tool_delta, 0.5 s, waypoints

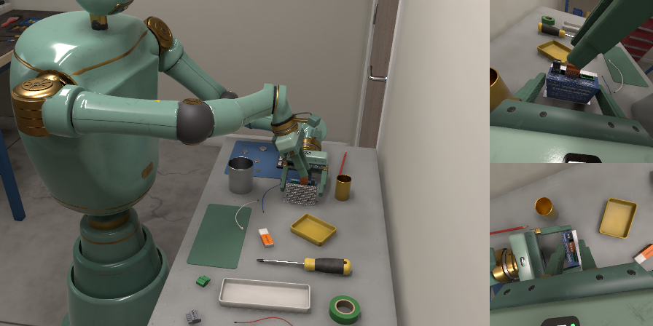R 156 697 1115, 41 91 -11, -25 0 -97, 27. L 155 765 1125, -21 38 -90, -97 0 23, 94. Base. Camera 801, 0 52 85, 100 0 0

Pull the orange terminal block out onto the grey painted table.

R500499501500500500500 L500501502500500500460 B500500500
